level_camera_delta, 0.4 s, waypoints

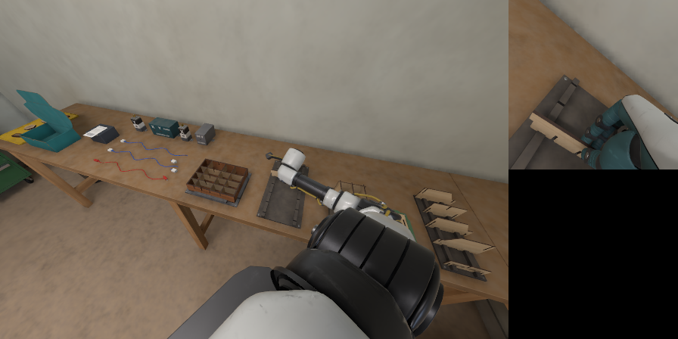R 170 641 583, 1 100 1, 31 -1 95, 0, tips 15 39 124, 23 52 126, 6 53 125, -10 40 63, -21 39 57. Base. Head -42 46. Camera 704, 0 73 69, 100 0 0

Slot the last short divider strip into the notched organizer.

R493442500499500501500t502516494i498490496m500495498r500500495l500501496 B500500500 E500500
